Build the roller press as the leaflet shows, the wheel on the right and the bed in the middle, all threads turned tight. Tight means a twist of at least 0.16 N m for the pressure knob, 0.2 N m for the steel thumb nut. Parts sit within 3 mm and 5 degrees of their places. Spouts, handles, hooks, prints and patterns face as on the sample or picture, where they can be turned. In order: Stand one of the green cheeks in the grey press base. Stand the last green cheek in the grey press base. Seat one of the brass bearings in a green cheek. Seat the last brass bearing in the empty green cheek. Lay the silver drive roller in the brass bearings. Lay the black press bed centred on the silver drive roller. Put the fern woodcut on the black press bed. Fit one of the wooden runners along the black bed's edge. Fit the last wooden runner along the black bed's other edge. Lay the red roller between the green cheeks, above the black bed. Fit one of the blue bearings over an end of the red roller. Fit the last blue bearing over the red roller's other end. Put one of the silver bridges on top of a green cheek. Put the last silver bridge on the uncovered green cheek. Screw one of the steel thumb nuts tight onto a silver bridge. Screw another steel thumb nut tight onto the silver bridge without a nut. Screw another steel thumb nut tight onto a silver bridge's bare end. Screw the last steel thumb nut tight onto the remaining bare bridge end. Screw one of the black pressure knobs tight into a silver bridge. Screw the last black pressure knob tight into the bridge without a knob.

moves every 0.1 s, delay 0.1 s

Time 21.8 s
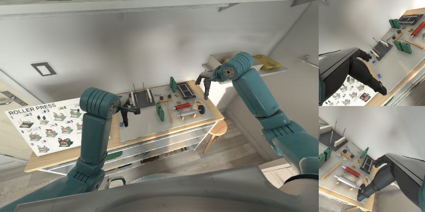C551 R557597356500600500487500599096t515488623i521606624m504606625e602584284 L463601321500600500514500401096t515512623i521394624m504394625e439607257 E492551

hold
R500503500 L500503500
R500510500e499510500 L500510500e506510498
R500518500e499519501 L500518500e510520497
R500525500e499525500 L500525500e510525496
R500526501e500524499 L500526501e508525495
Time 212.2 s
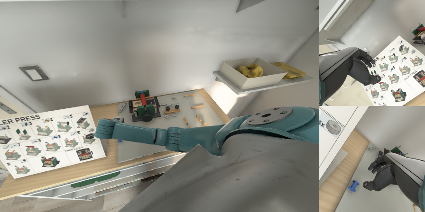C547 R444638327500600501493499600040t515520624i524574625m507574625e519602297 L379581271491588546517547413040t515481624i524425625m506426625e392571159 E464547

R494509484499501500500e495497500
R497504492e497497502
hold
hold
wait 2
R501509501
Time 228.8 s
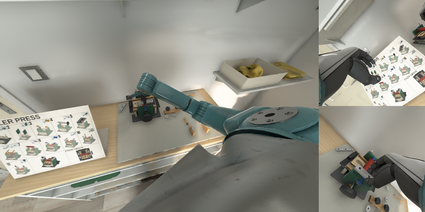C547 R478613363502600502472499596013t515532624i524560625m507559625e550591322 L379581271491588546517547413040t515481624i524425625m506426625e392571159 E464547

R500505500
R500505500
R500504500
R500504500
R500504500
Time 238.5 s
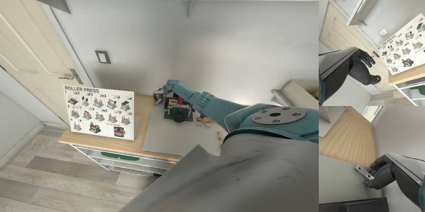C547 R499650402499600501421498561025t515527625i524566625m506566626e551583328 L379581271491588546517547413040t515481624i524425625m506426625e392571159 E464547

Rt500505500i500496501m500494500
Rt500506500i500495500m500494500
Rt500506499i500493499m500500499
Rt500502499i500493499
Rt500506498i499498499m500497499
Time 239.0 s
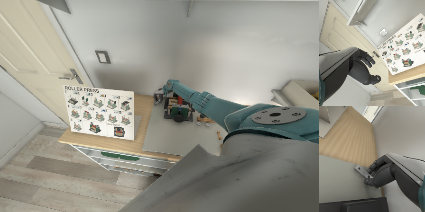C547 R499650402499600501421498561016t515530625i524560626m506561625e551583328 L379581271491588546517547414040t515481624i524425625m506426625e392571159 E464547

Rt501513496i499496498m500493498
Rt502521494i498493497m500490497
Rt502522493i498491497
hold
Rm499491496
hold
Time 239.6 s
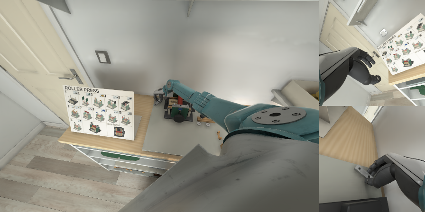C547 R499650402499600501421498561013t515532625i523559625m507559625e551584328 L379581271491588546517547413040t515481624i524425625m506426625e392571159 E464547

hold
R501489500500501500500
R503475500500502500500
R507460500500505500500
R510450499500508500500
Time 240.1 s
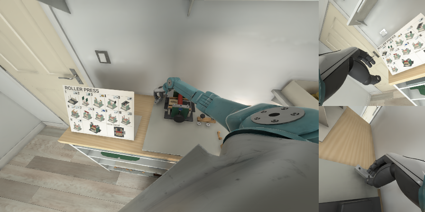C547 R500643402499600501422498563013t515532625i523560625m506559625e555583327 L379581271491588546517547413040t515481624i524425625m506426625e392571159 E464547

R514440499500510500500
R517435499500513500500
R523437498500517500500
R529445498500522500500
R537465498499528501500
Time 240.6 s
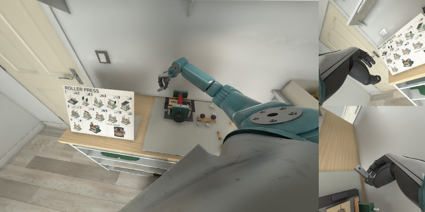C547 R510612401499600502440498580013t515532625i523560625m506559625e571576329 L379581271491588546517547413040t515481624i524425625m506426625e392571159 E464547

R542486497499533501500
R544500497500534500500e525494490
R542506498500532500500e521495491
R536510498500527500500
R528512498500522500500
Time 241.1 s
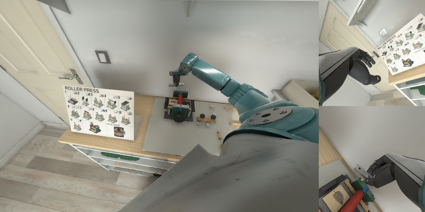C547 R531607400500600502492498600013t515532625i523560625m506559625e584571324 L379581271491588546517547413040t515481624i524425625m506426625e392571159 E464547

R520510499500516500500t502520493i499491497m499490495
R514508499499511500500
R507504499499506500500
hold
hold
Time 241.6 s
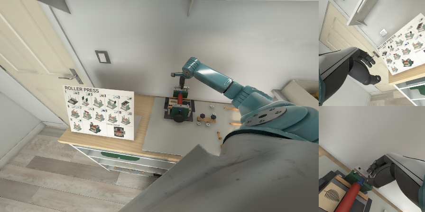C547 R540611399500600502515499599013t515532625i524560625m506559625e587572322 L379580271491588546517547413040t515481624i524425625m506426625e392571159 E464547

hold
R500500500
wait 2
R500501500500499500500
R500502500500498500500
R501504500500497500500
R501505500
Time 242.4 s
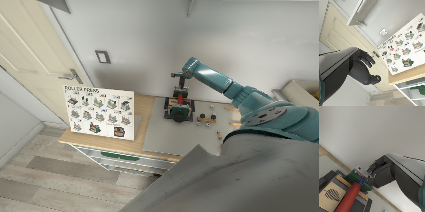C547 R539612399500600501513499599013t515532625i524560625m506559625e588572322 L379580271491588546517547413040t515481624i524425625m506426625e392571159 E464547

R500505500
R500504500
R500504500
R500505500
R500505500
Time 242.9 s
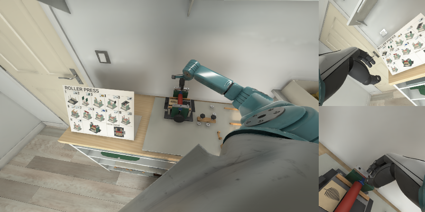C547 R540614399500600501511499599013t515532625i524560625m506559625e588572321 L379580271491588546517547413040t515481624i524425625m506426625e392571159 E464547

R500505500t501519494
R500504500
hold
R501501500
R500501501
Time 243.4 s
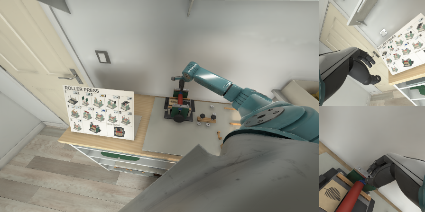C547 R540617400500600501511499599013t515532625i524560625m506559625e588573321 L379580271491588546517547413040t515481624i524425625m506426625e392571159 E464547

hold
R498500499
hold
R500501498
hold
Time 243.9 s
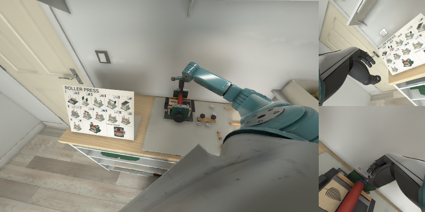C547 R539617400500600501511499599013t515532625i524560625m506559625e587574321 L379580271491588546517547413040t515481624i524425625m506426625e392571159 E464547

R501500500
R500500501
R500502500
R500504500
R500505500
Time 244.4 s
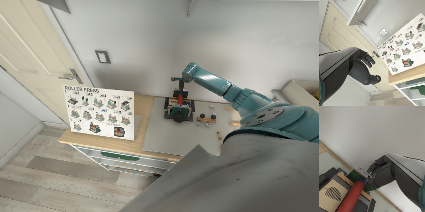C547 R540618399500600501511499599013t515532625i524560625m506559625e587574321 L379580271491588546517547413040t515481624i524425625m506426625e392571159 E464547

R500504500
hold
hold
Rt501515496i499494498m500492497
R500500500500499500500t500505499i500498499m500497499
Rt500499500i500501500m500501500
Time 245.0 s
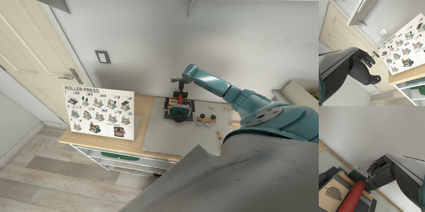C547 R540620399500600502511499599013t515531625i524560625m506559625e587574321 L379580271491588546517547413040t515481624i524425625m506426625e392571159 E464547

R500500500500500500500t500499500i500501500m500501500
Rt500499500i500502500m500502500
Rt500498500i500502500m500502500
R500498500t500495500i500506500m500506500
R500496500t500496499
R500494500t500498499m500504500
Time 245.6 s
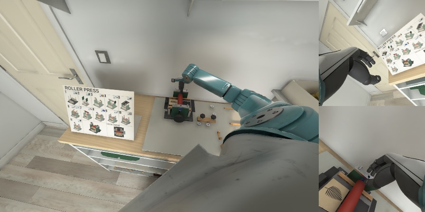C547 R540619399500600501511499599023t515526625i524565625m506564625e587574321 L379580271491588546517547413040t515481624i524425625m506426625e392571159 E464547

R500492500
R500489500t500501500
R500487500
R500489500
R500491500
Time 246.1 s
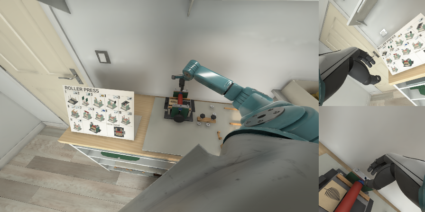C547 R540614399500600502511498599026t515526624i524567625m506567625e588573321 L379580271491588546517547413040t515481624i524425625m506426625e392571159 E464547

hold
R500498500
hold
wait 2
R500488500t500496500i500504500m500504500
R502477498
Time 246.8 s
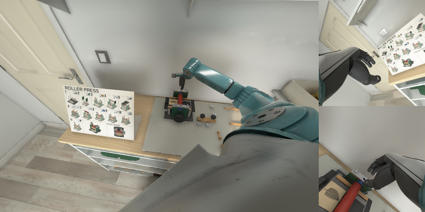C547 R540612399500600502511498599026t515526624i524567625m506567625e588572322 L379580271491588546517547413040t515481624i524425625m506426625e392571159 E464547

R514480487500497500500
R525492474499493500500e542463482
R528504472499491500500e545444480
R524512477500491500500e532421488
R521517481500492500500e513414496
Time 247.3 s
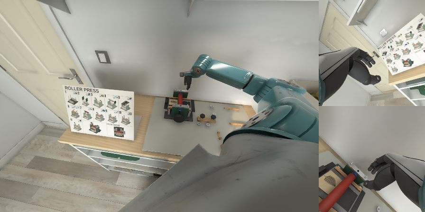C547 R548606391500600501503499600034t515523624i524571625m506571625e601557317 L379581271491588546517547414040t515481624i524425625m506426625e392571159 E464547

R524520481499492501500e498422499
R536526480499489501500
R549532481499486500500
R557537487499484500500
R558539495499484500500
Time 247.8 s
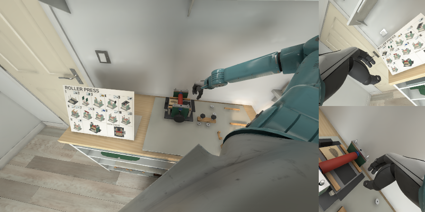C547 R565619381500600501484499599034t515523624i524571625m506571625e605524314 L379580271491588546517547414040t515481624i524425625m506426625e392571159 E464547

R556538504499485500500
R552533512500486500500
R542526514500488500500
R531520514500491500500
R524515512500494500500e506539492
